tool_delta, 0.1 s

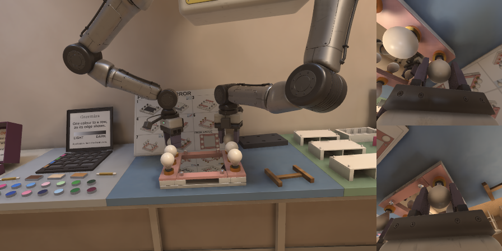R 135 269 819, 0 100 0, 91 0 -42, 44. L -81 270 830, 1 100 0, -50 0 86, 44. Base. Camera 361, -2 24 97, 100 8 0

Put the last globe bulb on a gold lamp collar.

R499501502500500544510 L499499502500500544515 B500500500
